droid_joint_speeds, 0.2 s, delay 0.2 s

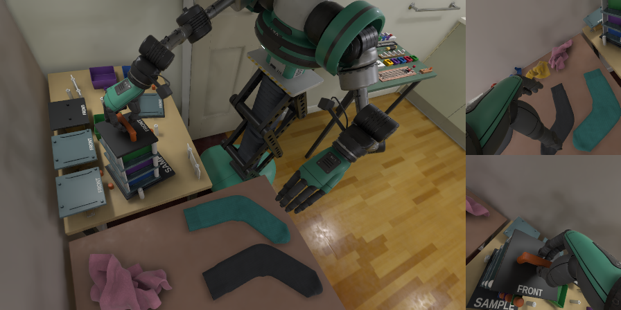R joints 66 0 -51 62 17 -84 51, 635 15 1059, 0 0 -100, 99 -15 0, 5, tips 13 37 123, 24 56 125, 5 59 126, -10 43 56, -22 41 51. L joints -2 43 36 125 54 -97 2, 383 431 1108, 0 0 -100, -100 0 0, 96, tips 15 12 123, 21 -106 124, 4 -106 126, -13 -107 122, -28 -104 102. Torso joints 365. Base. Camera 752 502 1599, -47 -38 -80, -78 60 18

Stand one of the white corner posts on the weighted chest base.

[-0.01, 0.01, 0.00, 0.02, 0.00, -0.01, 0.01, 1.00, 0.000, 0.000, 0.000, 0.000, 0.000, 0.000, 0.000, 0.004, 0.006, 0.000, 0.000, 0.000, 0.000, 0.000, 0.000, 0.00, 0.00, 0.00, -0.01, 0.00, 0.00, -0.01, 0.00, 0.000, 0.000, 0.000, 0.000, 0.000, 0.000, 0.000, 0.000, 0.000, 0.000, 0.000, 0.000, 0.000, 0.000, 0.000, 0.000, 0.000, 0.000, 0.00]
